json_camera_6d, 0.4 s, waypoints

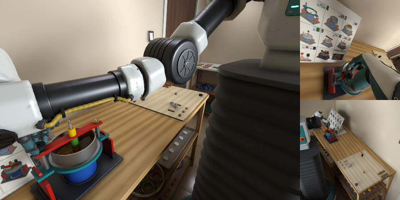R -272 108 346, -1 91 41, -35 -39 85, 22, tips 16 28 125, 24 65 125, 6 65 126, -10 43 56, -22 42 51. Base. Camera 425, 2 -91 -41
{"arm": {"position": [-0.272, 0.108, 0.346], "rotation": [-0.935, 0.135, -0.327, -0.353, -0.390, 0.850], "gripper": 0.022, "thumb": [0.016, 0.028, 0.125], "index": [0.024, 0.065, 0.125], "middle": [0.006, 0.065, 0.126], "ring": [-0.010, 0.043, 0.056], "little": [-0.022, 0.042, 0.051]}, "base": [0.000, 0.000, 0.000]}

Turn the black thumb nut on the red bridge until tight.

{"arm": {"position": [-0.272, 0.107, 0.347], "rotation": [-0.957, 0.110, -0.268, -0.290, -0.399, 0.870], "gripper": 0.025, "thumb": [0.017, 0.026, 0.125], "index": [0.024, 0.067, 0.125], "middle": [0.007, 0.067, 0.126], "ring": [-0.010, 0.043, 0.055], "little": [-0.021, 0.042, 0.051]}, "base": [0.000, 0.000, 0.000]}
